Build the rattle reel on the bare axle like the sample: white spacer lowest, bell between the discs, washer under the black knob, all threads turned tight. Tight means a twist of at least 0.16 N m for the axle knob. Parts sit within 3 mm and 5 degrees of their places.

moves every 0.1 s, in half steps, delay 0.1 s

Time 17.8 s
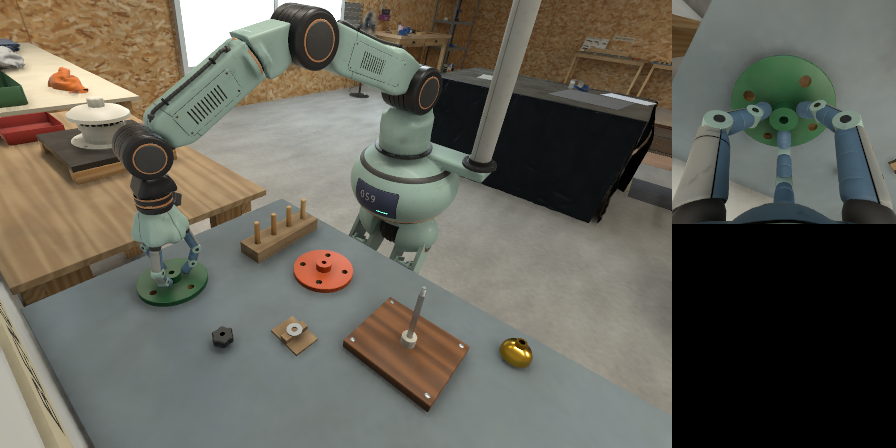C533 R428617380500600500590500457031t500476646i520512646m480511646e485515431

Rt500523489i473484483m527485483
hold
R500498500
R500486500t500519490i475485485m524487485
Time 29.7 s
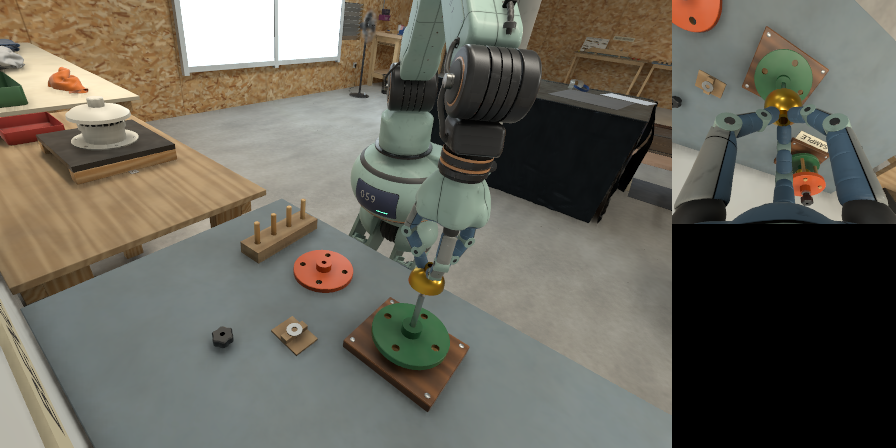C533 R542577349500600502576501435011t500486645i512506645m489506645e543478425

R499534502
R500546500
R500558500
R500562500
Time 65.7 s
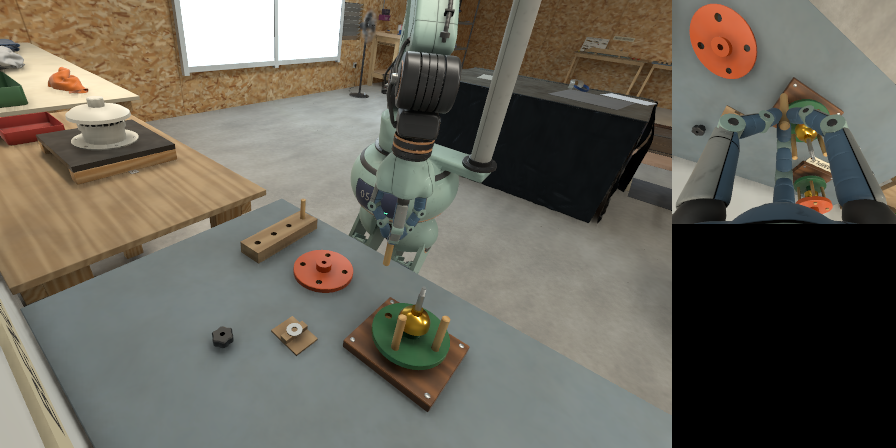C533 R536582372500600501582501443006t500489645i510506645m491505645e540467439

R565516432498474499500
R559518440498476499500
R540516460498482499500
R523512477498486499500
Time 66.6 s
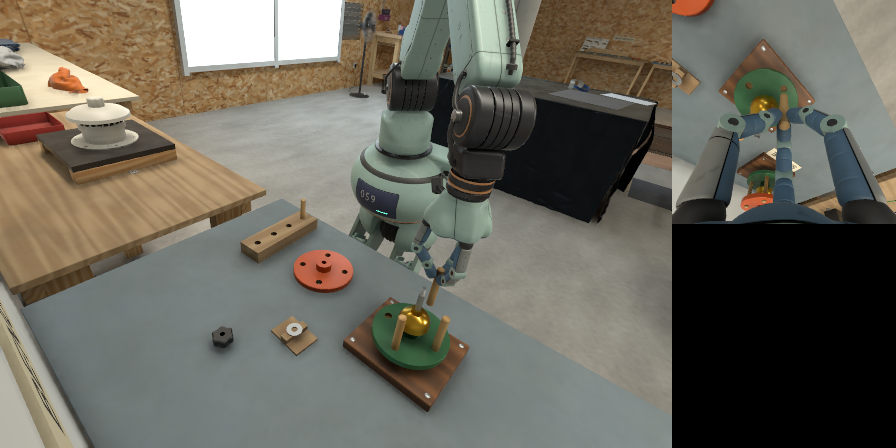C533 R550587358500600500592500462006t500489645i510506645m491505645e546475428

R500514500
R499526502503498499500
R499532502
R500534500500500500500
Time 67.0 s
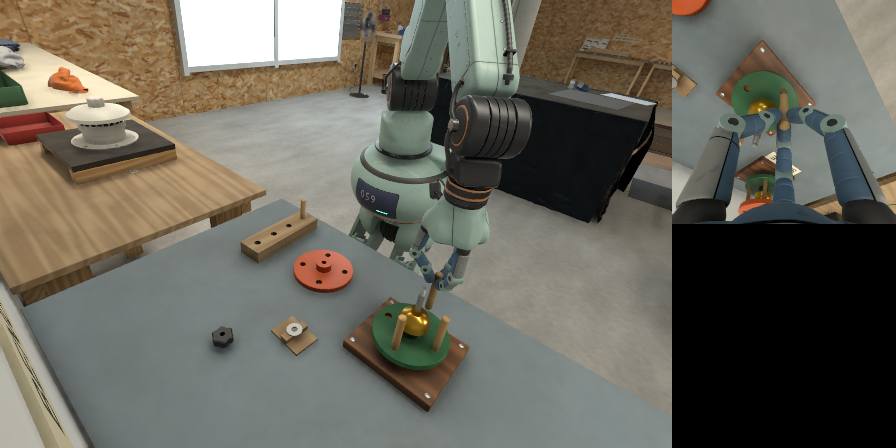C533 R550591358500600501593500462006t500489645i510506645m491505645e545476427

R500528500
R500522500
R500516500
R500514500t500521486i473482477m527485478
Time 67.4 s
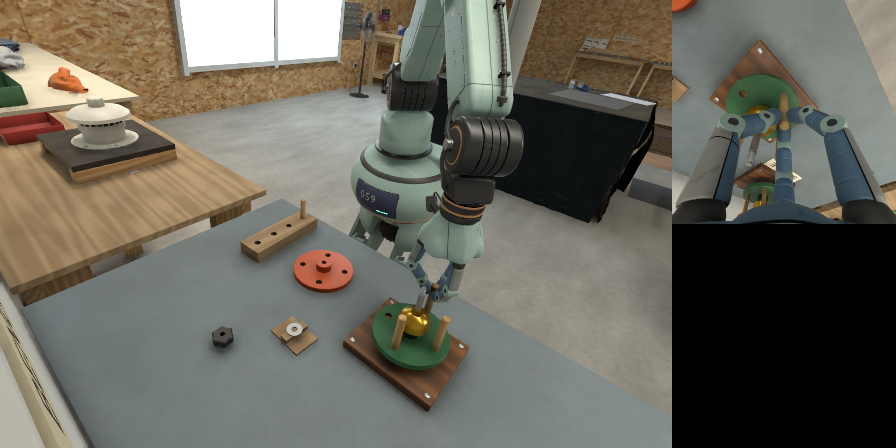C533 R550597358500600501593500462006t500489645i510506645m491505645e545479424

R500514500
R500514500
R499514502
hold
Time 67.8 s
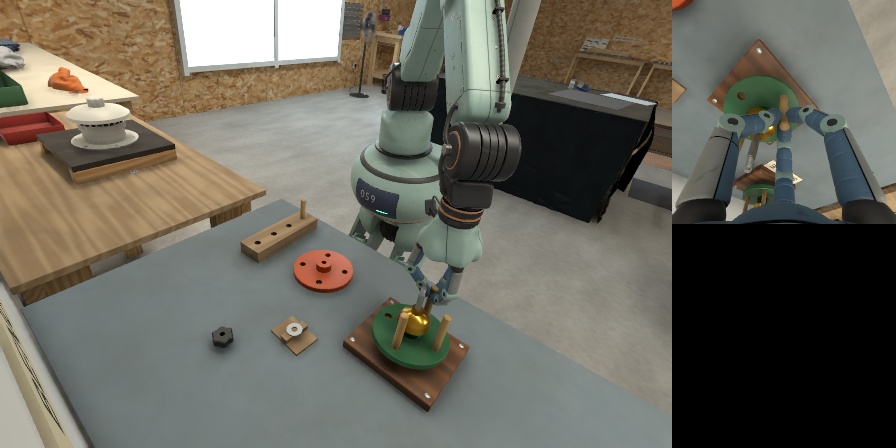C533 R550598358500600500593500462006t500489645i510506645m492505645e545480423

R500508500
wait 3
R498510499
hold
R500510500m526485480
hold
hold
R500506500
R500500500
R500496500
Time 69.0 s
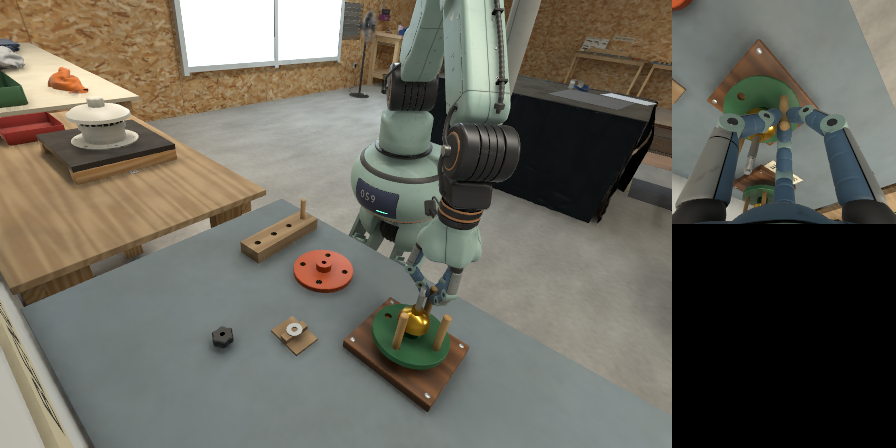C533 R550598358500600500593500462006t500489645i510506645m492505645e545480423

R500492500
R500492500
hold
hold
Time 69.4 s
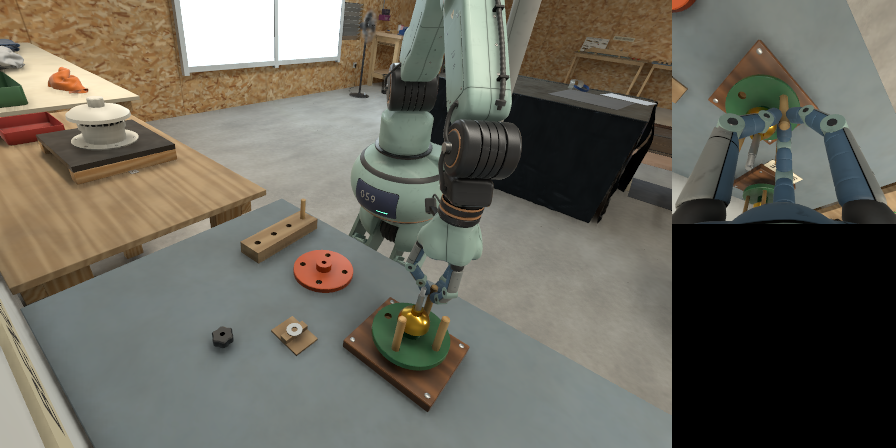C533 R550597358500600501593500462006t500489645i510506645m492505645e545479424

hold
hold
R500502500
R500506500t500516490i479486484m520488485
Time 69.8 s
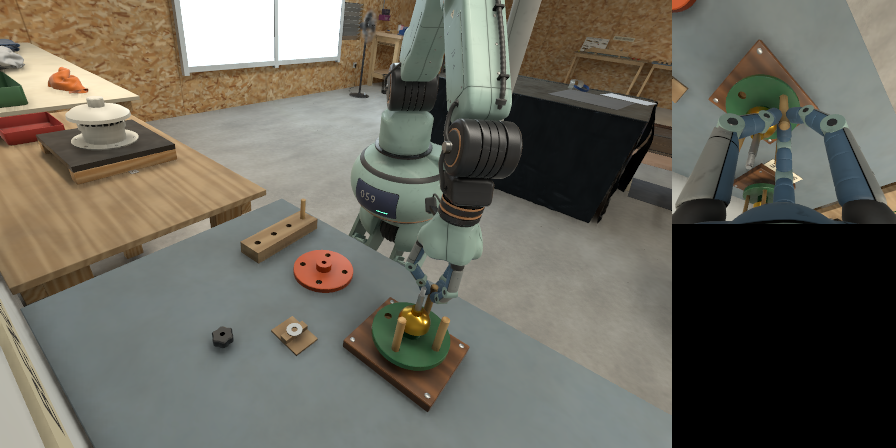C533 R550597358500600501593500462006t500489645i510506645m492505645e545479424

R500504500t500506497i492495496m507495496
R499498502t500499500i501500500m499501500
Rt500497500i502502500m497502500
Rt500496500i504503500m496503500
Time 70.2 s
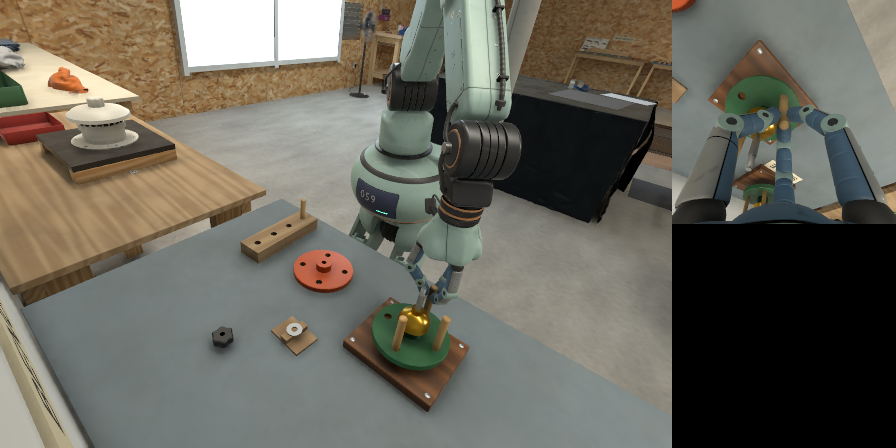C533 R550597358500600501593500462009t500487645i512506646m490506646e545479423

Rt500493500i505503500m493504500
Rt500495501i505503501
R501498498
R501488498t500499501m498501501
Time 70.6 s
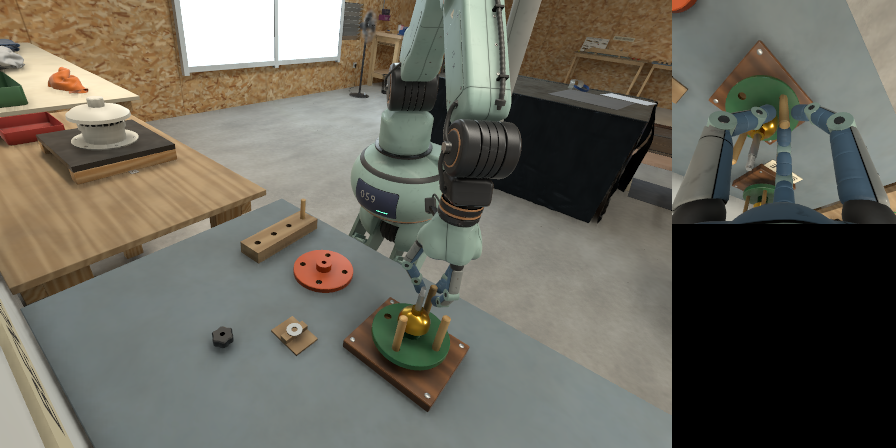C533 R550597358500600501593500462022t500480646i517509646m484510646e545479424

R500472500
R497446501500504500500
R496424505500508500500
R486414518500510500500
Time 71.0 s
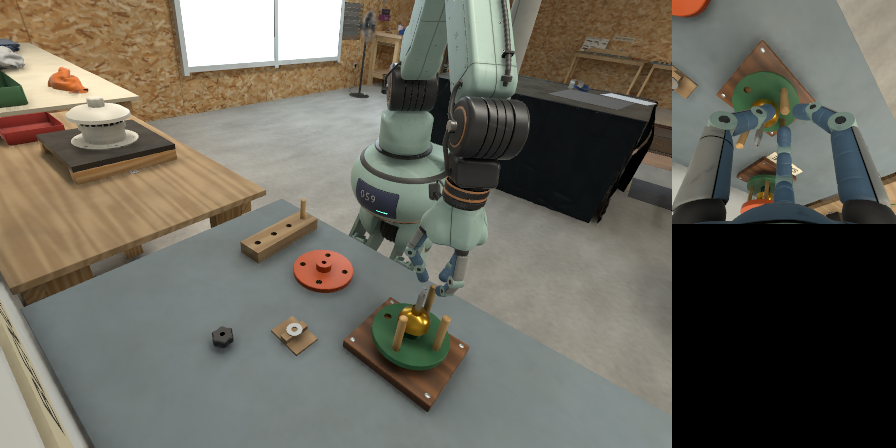C533 R549586358500600500591500459025t500480646i518510647m483510647e545474429

R472416536502510501500
R457430556502510501500
R447448571501512498500
R440464577500514500500
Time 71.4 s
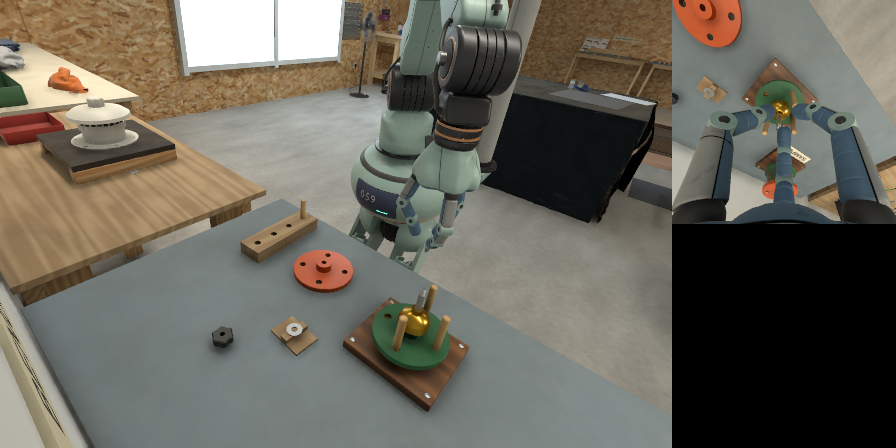C533 R542571368500600500588500453025t500480646i518510647m483510647e543466439

R436478582502514501500
R435490584502514501500
R438498582502514501500
R438504582502514501500
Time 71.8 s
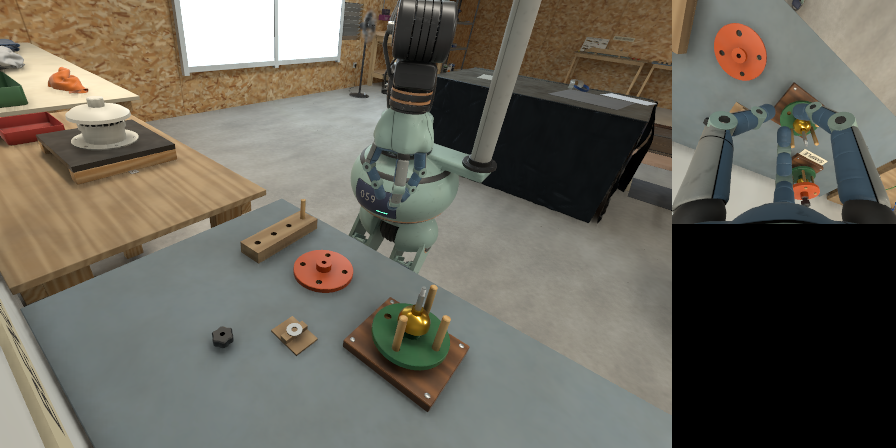C533 R526567388501600500582500443025t500480646i518510647m483510647e539457459

R436508582502514501500
R436514582502514501500
R437520584502514501500
R438524582499514502500
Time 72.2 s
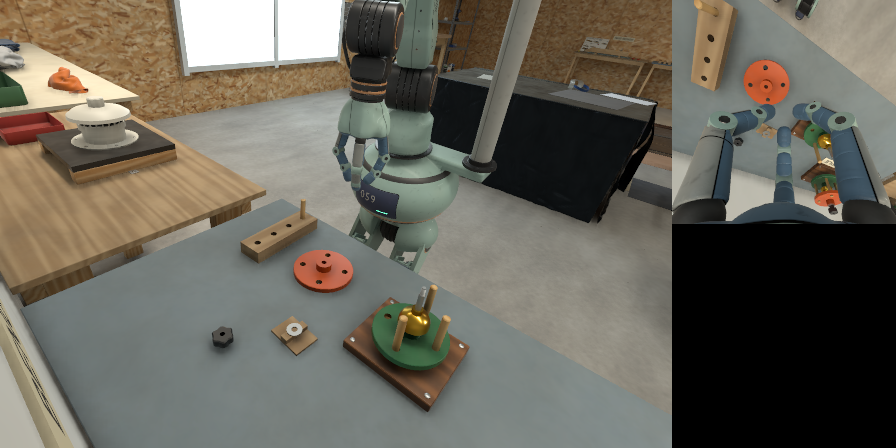C533 R513570406501600500575499434025t500480646i518510647m483510647e538454468

R437526580499514502500
R438532581501514503500
R439538579502514501500
R441544575502514501500
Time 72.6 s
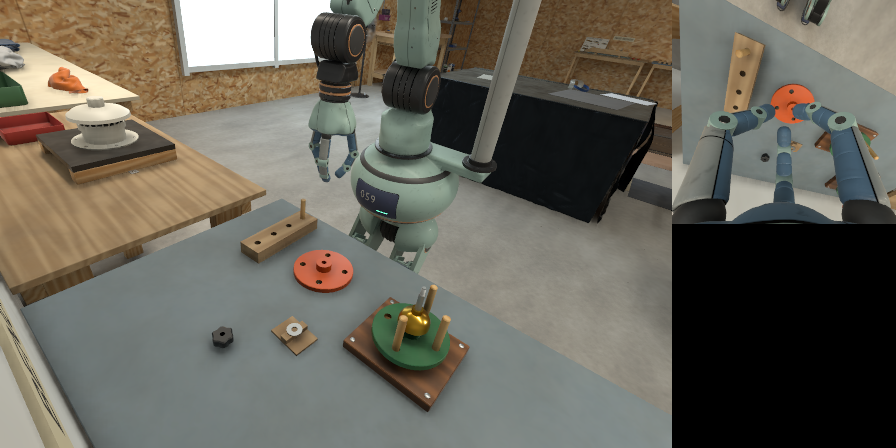C533 R501576422501600499569499427025t500480646i518510647m483510647e537453472

R444552572501512503500
R454558559501512503500
R463558547501512503500
R477548529502508501500
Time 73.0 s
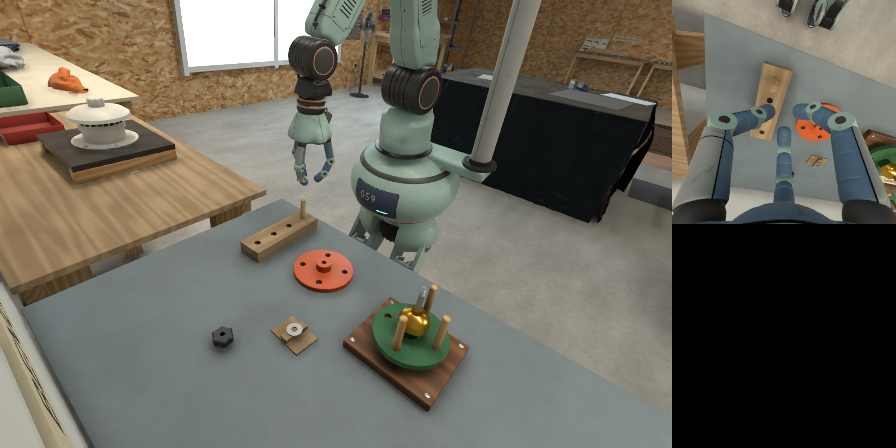C533 R489589437500600499560499420025t500480646i518510647m483510647e527456468

R490534513502506501500
R497518503
hold
hold
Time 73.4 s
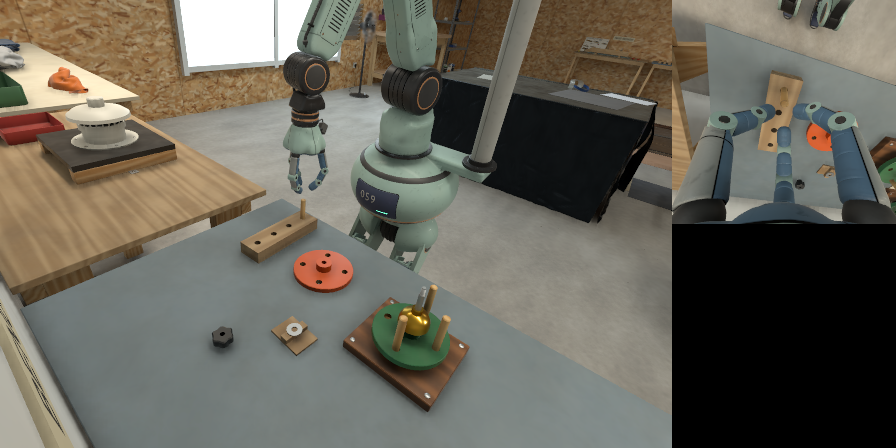C533 R487594439500600500558500419025t500480646i518510647m483510647e523458466

hold
hold
R502512501
R502524501
R503538499
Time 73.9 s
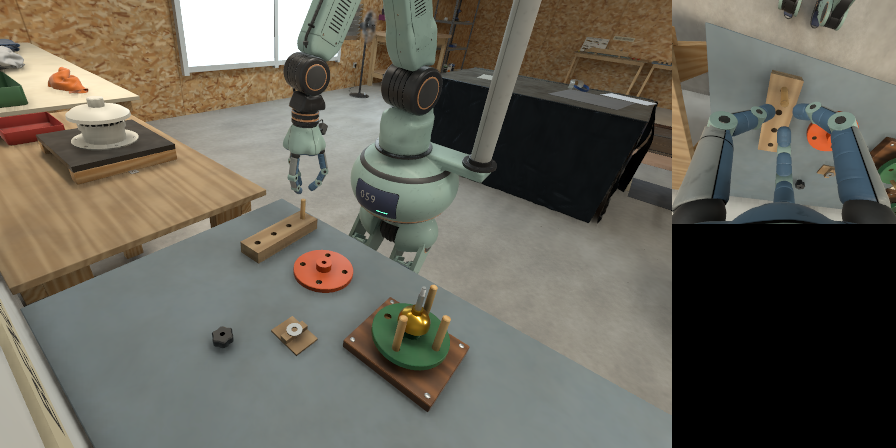C533 R487595439500600500558500419025t500480646i518510647m483510647e523458465

R503546499
R502540501
R502528501t500505500i496498500m504497500
R500518500
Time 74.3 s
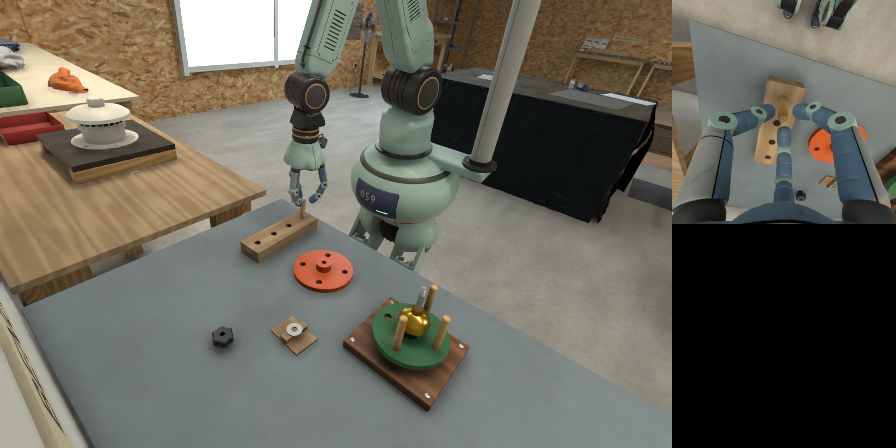C533 R488604439500600500558500419025t500480646i518510647m483510647e516463460

R500508500i495497500m504497500
R500502500t500505500i495497500m505497500
Rt500503500i497498500m502499500
Rt500506497i492495495m509495495
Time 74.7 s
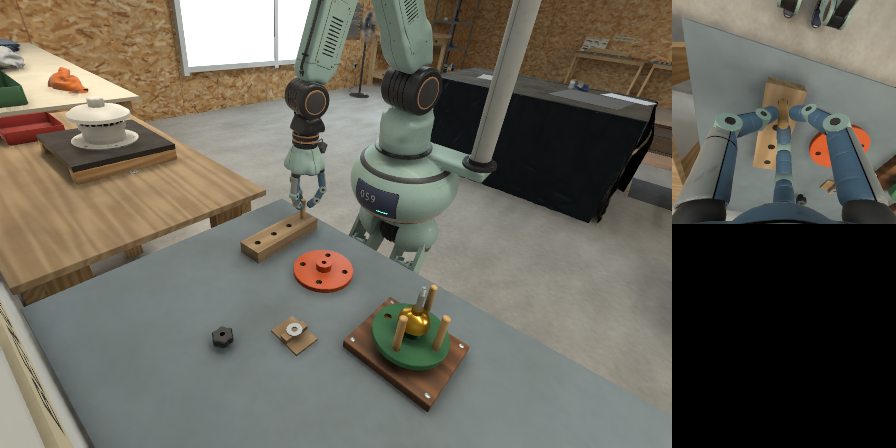C533 R488606439500600500558500419012t500486646i512507647m488507647e515464459

Rt500514492i481489487m519489487
Rt500522486i473484478m528484478
Rt500522486i472484478m528484478
R500498500
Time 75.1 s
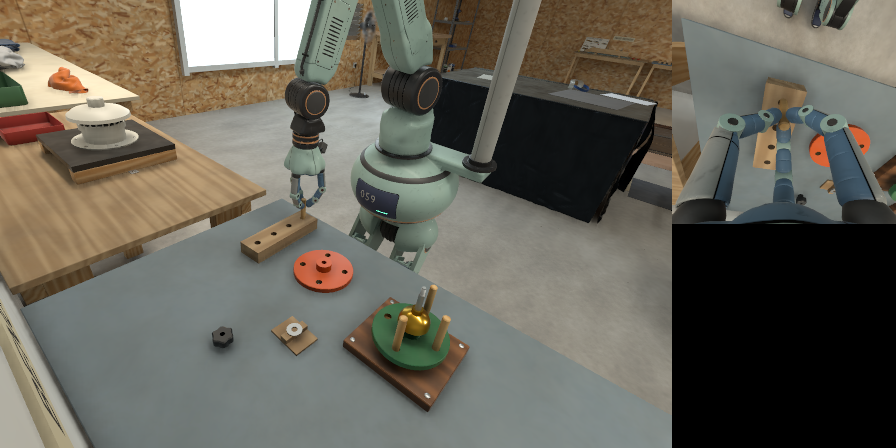C533 R488606439500600500558500419006t500489645i510505645m490505645e515464459

R500486500i473485479
R500470500
R501452498
R503438493500498500500
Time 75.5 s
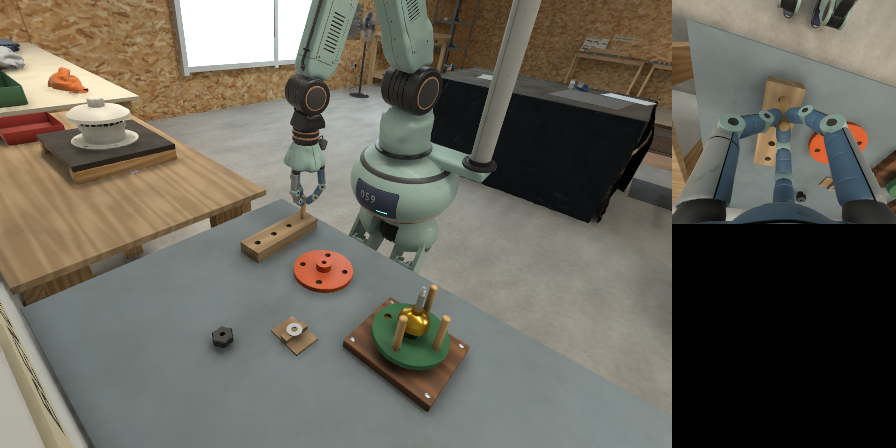C533 R488602439500600500558500419006t500489645i510505645m490505645e519461462

R515430469500494500500
R530428443500494500500
R540442424500492500500
R547462413501492498500
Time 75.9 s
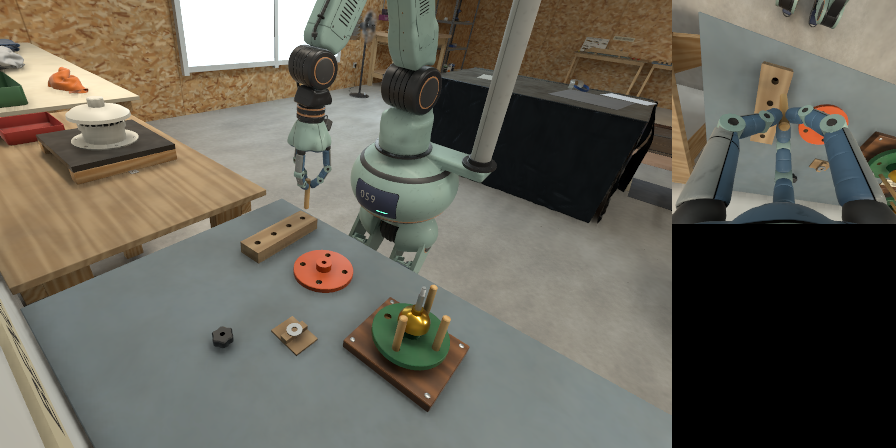C533 R491588432499600500561500421006t500489645i510505645m490505645e529456468

R551474404501492498500
R553484403498492499500
R552492405498492499500
R553496403499490497500
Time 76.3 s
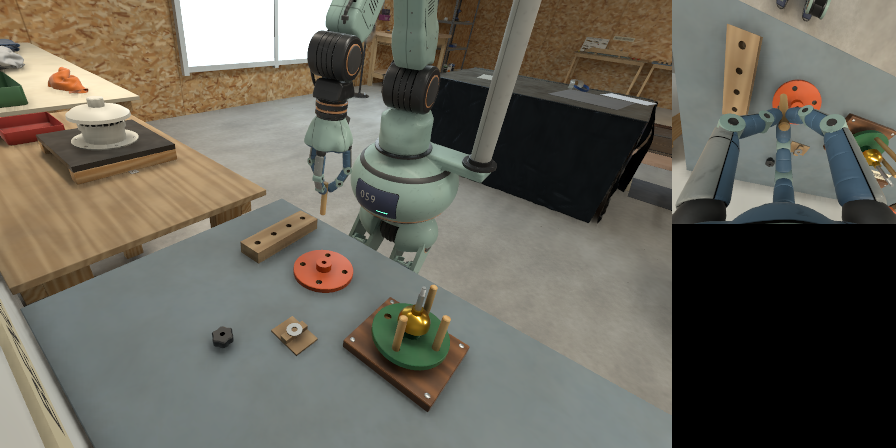C533 R504581410499600500566501425006t500489645i510505645m490505645e533457461

R553502403499490497500
R553504403498490499500
R553508403498490499500
R553510403498492499500
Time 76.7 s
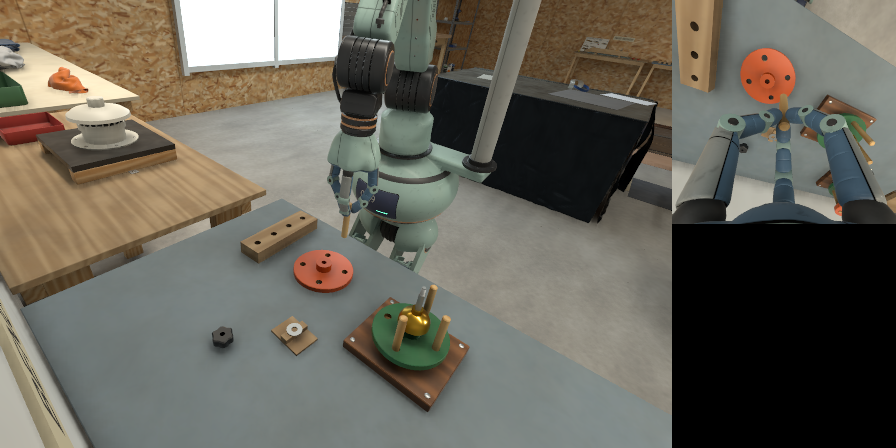C533 R514581391499600501571501429006t500489645i510505645m490505645e533461452

R551512404498492499500
R550514406499492497500
R547518413499492497500
R543520423498492499500
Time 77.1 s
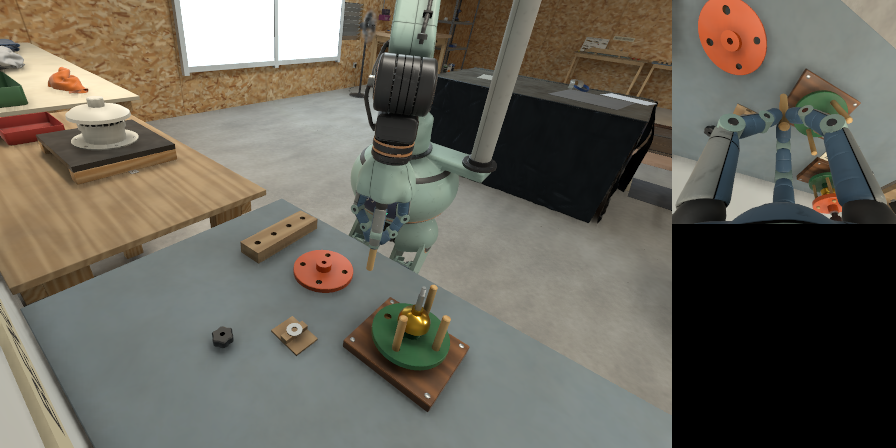C533 R527583368500600501576501435006t500489645i510505645m490505645e537471434

R532518444498494499500
R518514466498496499500
R506508485
R502502496
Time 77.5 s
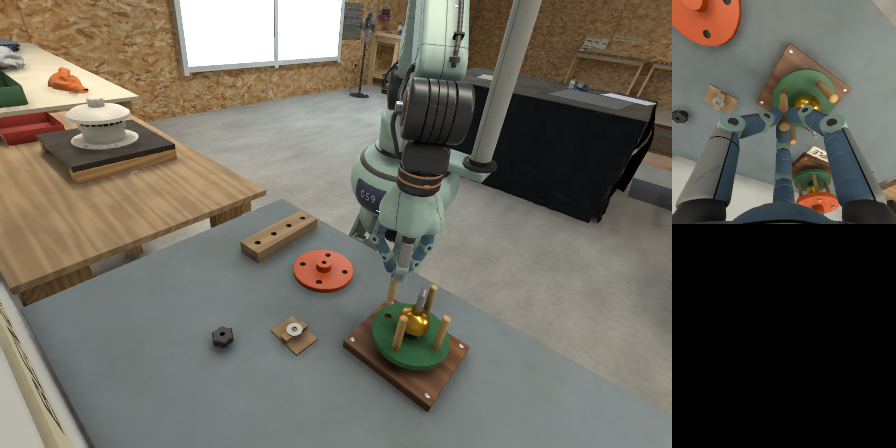C533 R533587357500600500578500438006t500489645i510505645m490505645e538476428

hold
hold
hold
R500514500
R499528502
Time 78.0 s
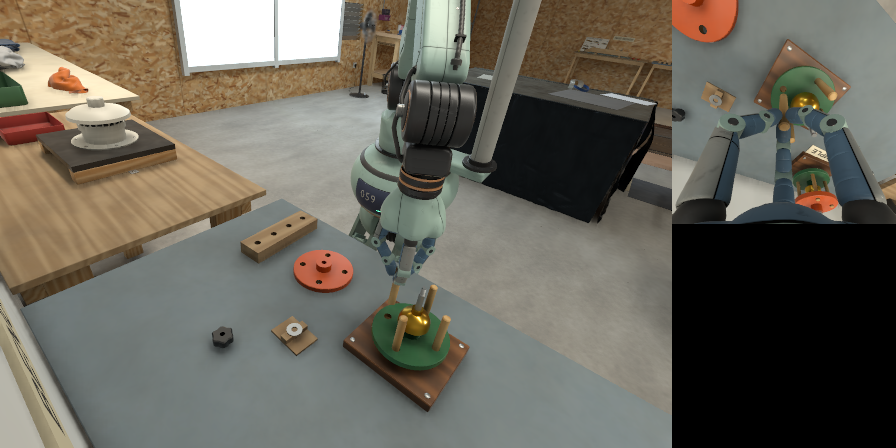C533 R533587356500600500578500438006t500489645i510505645m490505645e538477427

R499534502
R500532500
R500528500
R499522502
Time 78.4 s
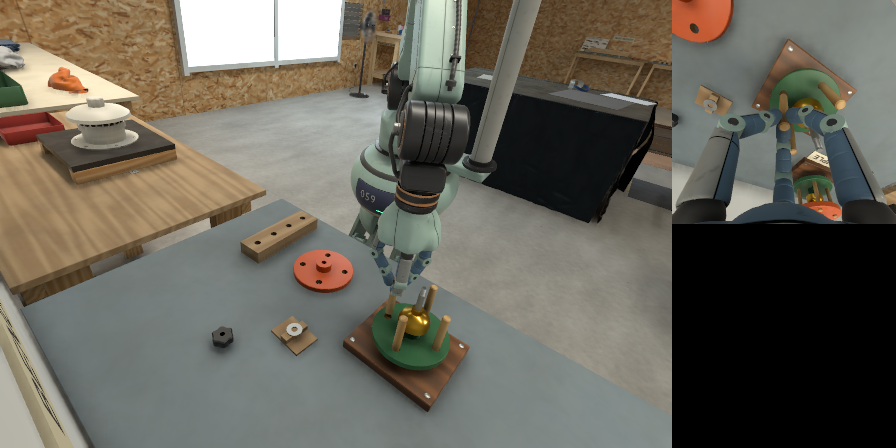C533 R533594357500600500578500438006t500489645i510505645m490505645e538480424

R500516500
R500514500
R500514500
R500516500
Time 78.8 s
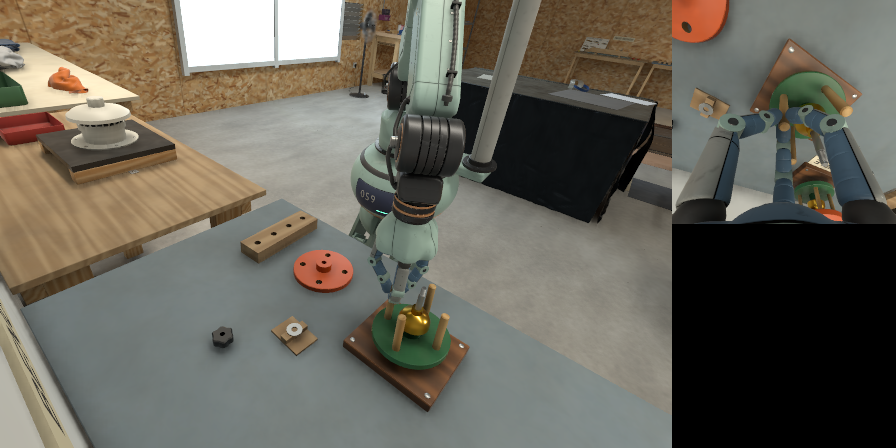C533 R533597357500600500578500438006t500489645i510505645m490505645e538480423

R500516500
hold
hold
R499516502
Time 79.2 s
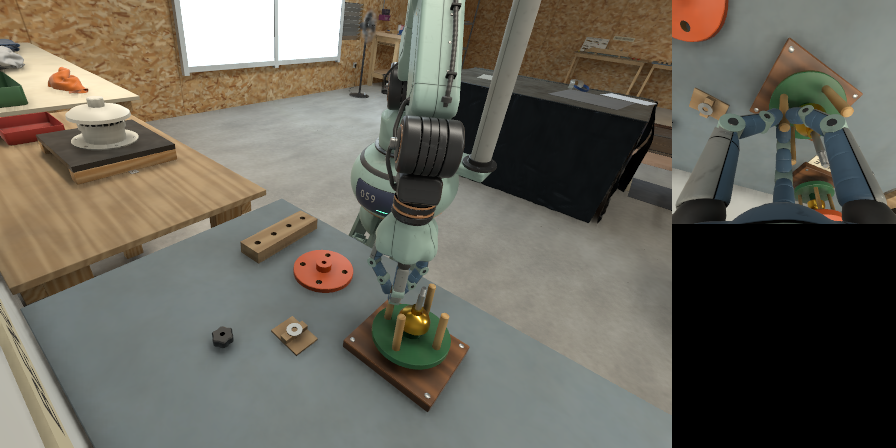C533 R533597356500600499578499438006t500490644i510505645m490505645e538481423

R499518502
R499520502
hold
R500516500
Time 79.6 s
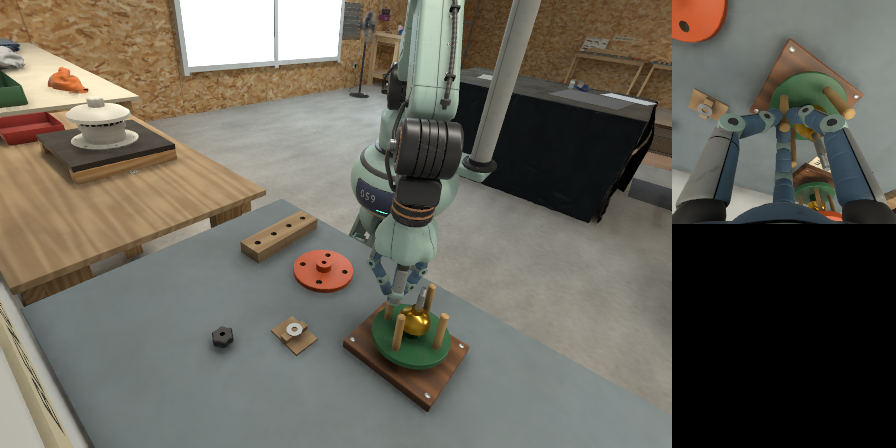C533 R533598357500600499578499438006t500490644i510505645m490505645e538481423

hold
hold
R502510501
R502502501
R500496500
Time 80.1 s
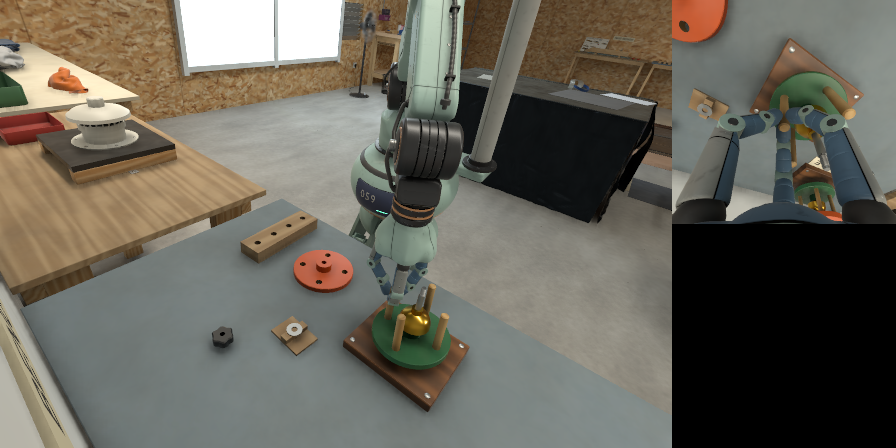C533 R533598357500600500578499438006t500489644i509505645m490505645e538481423

R500492500
R500492500
hold
hold
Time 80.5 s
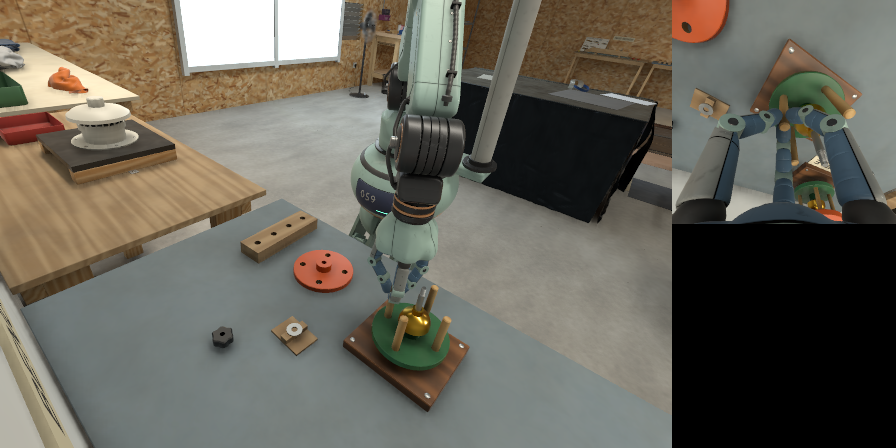C533 R533597357500600500578500438006t500489644i510505645m490505645e538480424

hold
hold
R500502500
R500506500t500516491i478488485m522488485
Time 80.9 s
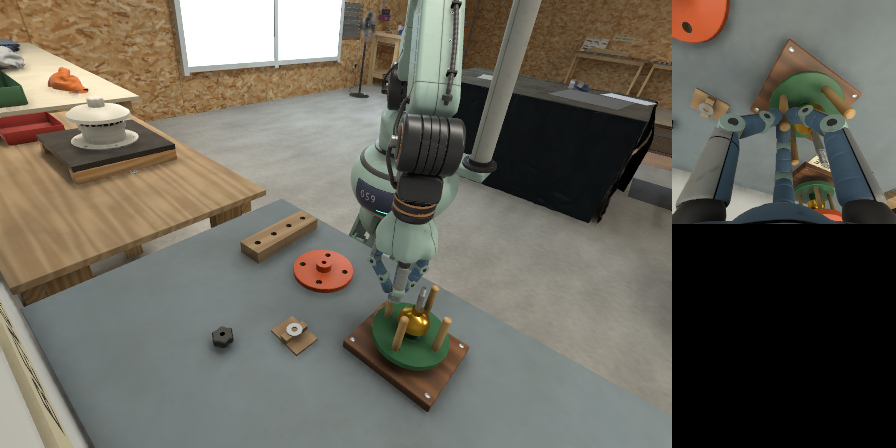C533 R533597357500600500578500438006t500489644i510505645m490505645e538480424

R500502500t500506497i492496496m508496496
Rt500499500i501501500m499500500
Rt500497500i502502500m497501500
Rt500496500i504502500m496502500
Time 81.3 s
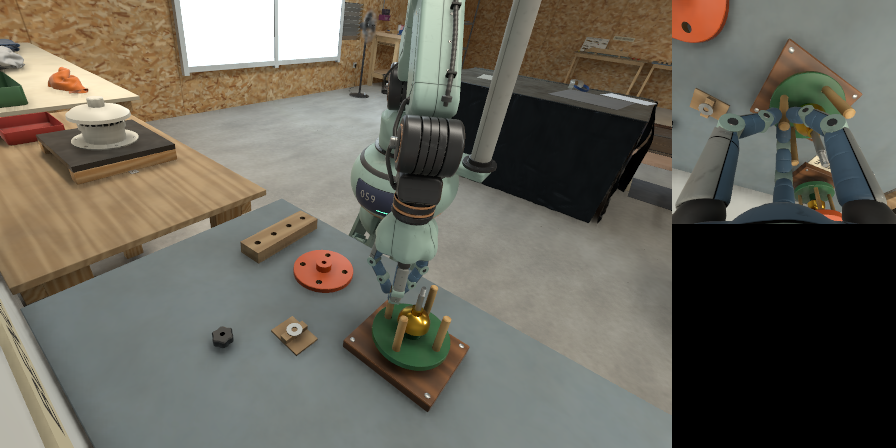C533 R533597357500600500578500438009t500487645i511506646m489506646e538480424

R500500500
Ri503502500m497502500
R500498500t500494500i506504500m495504500
R500486500t500486501i512507501m488508501
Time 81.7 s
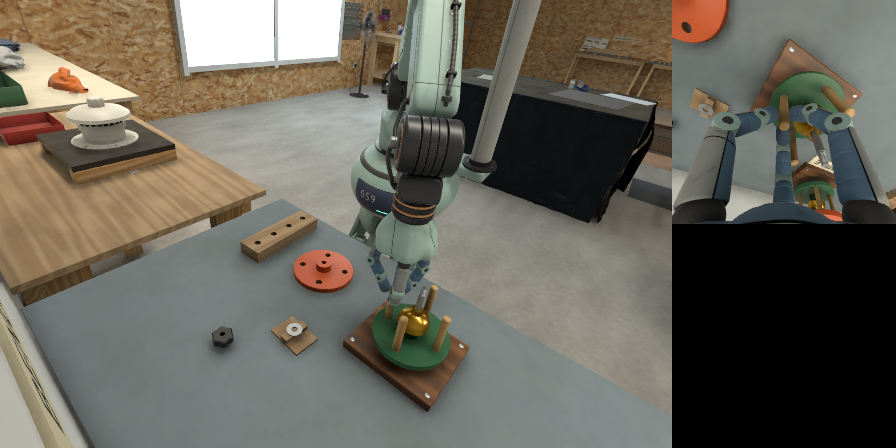C533 R533597357500600500578500438016t500484645i514508645m485507646e538480424

R499472502500498500500t500486501i512507501
R494448508500494500500
R485432520500490500500
R466442545500484500500m498501500
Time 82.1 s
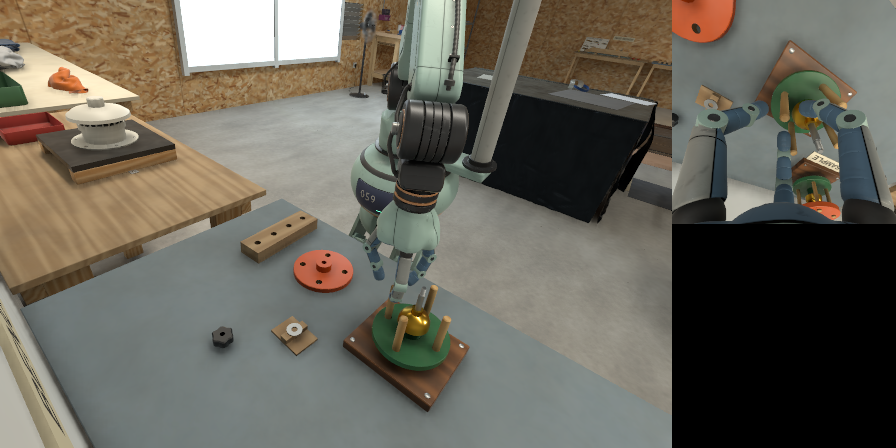C533 R532589358500600500580500440044t500470646i526515646m474515647e538475429

R450464568500480500500t500499500
R441492580500480500500
R439512585502480501500
R443530580502478501500
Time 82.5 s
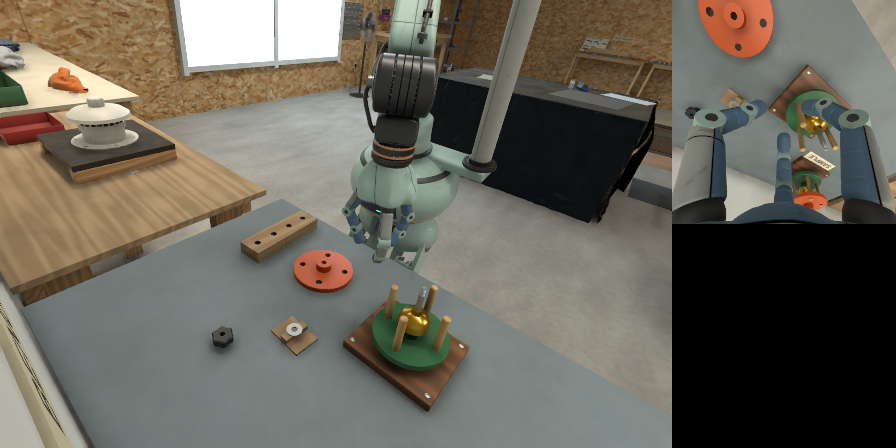C533 R522583371500600499587499451047t500469646i527516646m473515647e535468439

R444544578502478501500
R447552571502478501500
R451562566500478500500
R463568554500480500500
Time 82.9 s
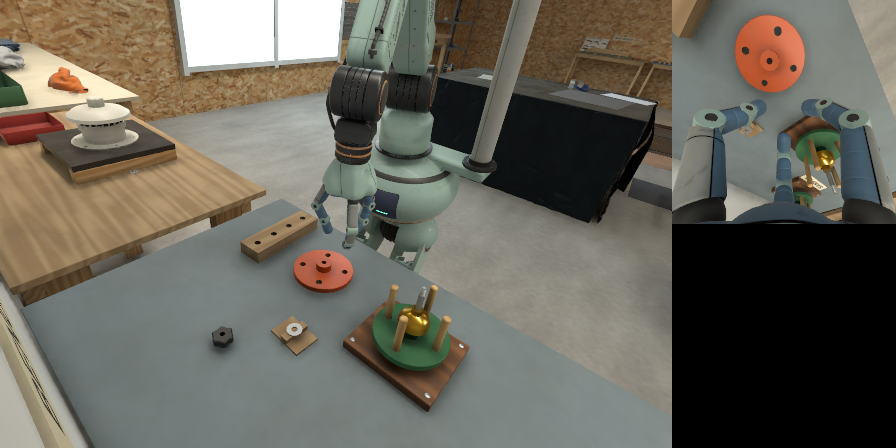C533 R510592388500600500594500466047t500469646i527516646m473515647e529466444

R472568541501482503500
R485552522501484503500
R494536508500488500500
R499518502500494500500
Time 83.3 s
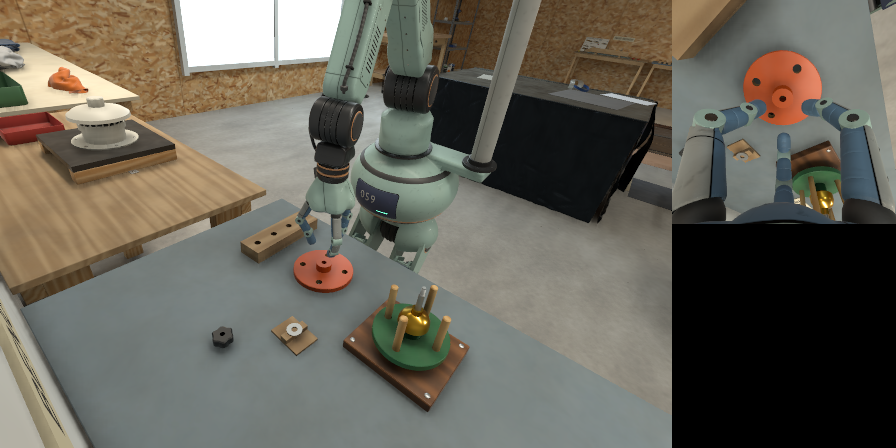C533 R504605397500600500598500480047t500469646i527516646m473515647e523471440

hold
R500500500
hold
hold
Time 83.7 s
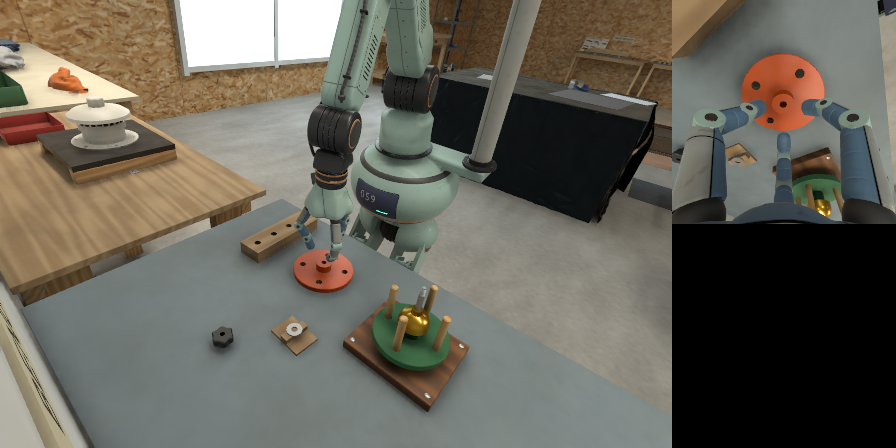C533 R503608397500600500598500483047t500469646i527516646m473515647e522472439

R501510498
R501520498
R501532498
R500540500
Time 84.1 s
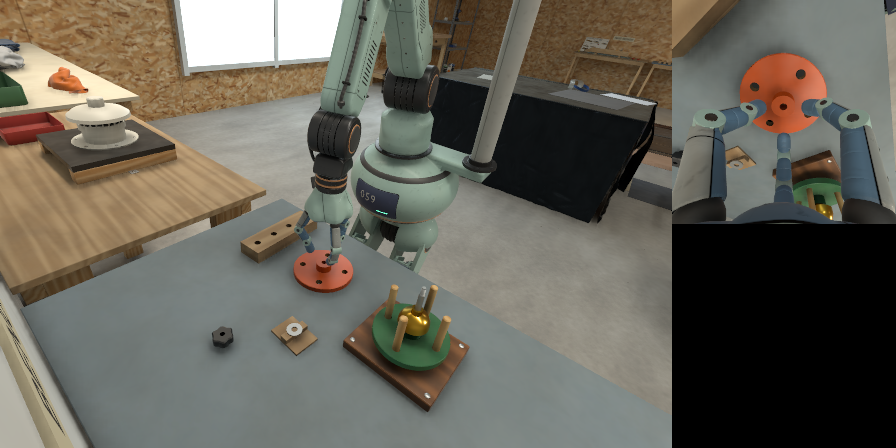C533 R503611397500600500598500483047t500469646i527516646m473515647e521473437

R500536500
R500526500t500504500i496498500m505498500
R500514500
R500506500t500504500i496498500m505498500
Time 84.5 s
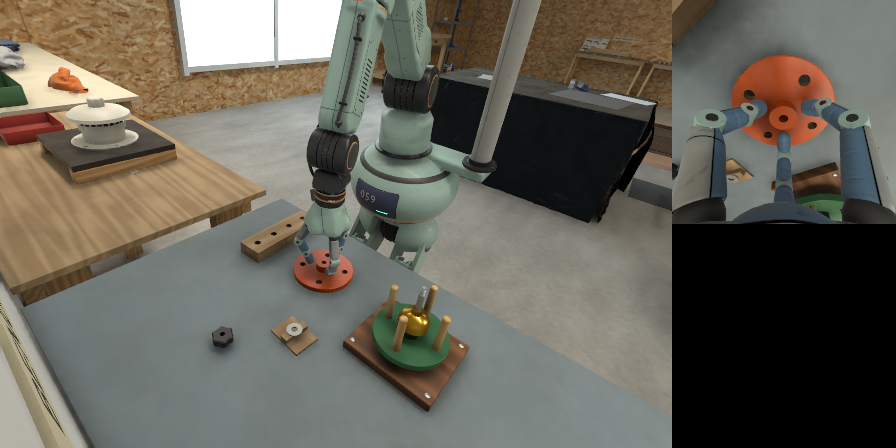C533 R504618397500600500598500483041t500471646i525514646m476514647e519478432

R500502500t500504500i496498500m504497500
Rt500504500i496498500m503498500
Rt500504500
Rt500502499i496498498m505497498
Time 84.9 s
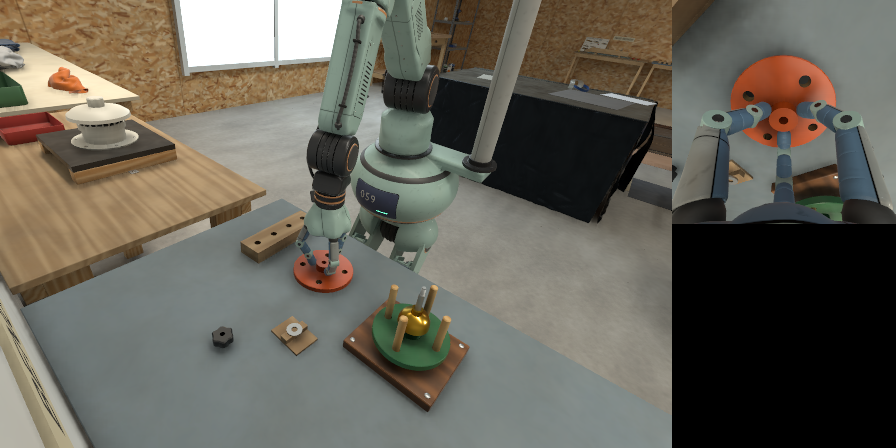C533 R503618397500600500598500483033t500475646i521512646m479512647e519479432

Rt500509496i487493494m514492493
Rt500517492i478487488m523487487
R500498500t500522489i474485483m527485482
R500486500t500521490m526486484
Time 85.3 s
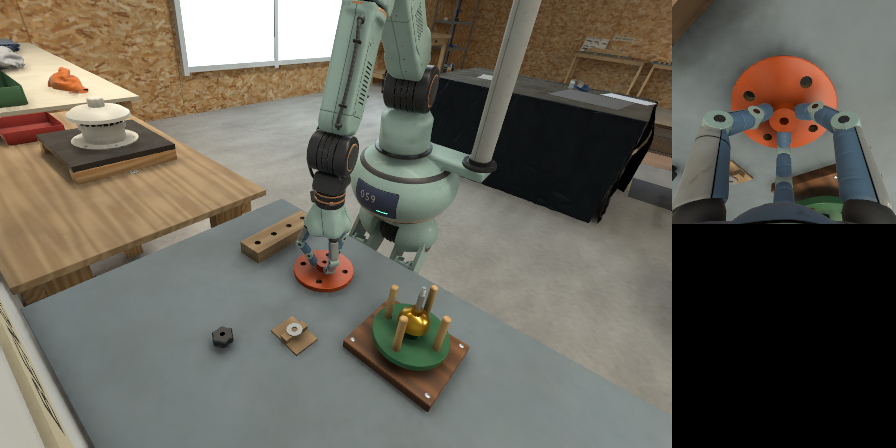C533 R503618397500600500598500483026t500478645i519511645m482510645e519479432

R500470500
R503442497500506500500i475485484
R508418490500512500500t500519490
R515406480500516500500
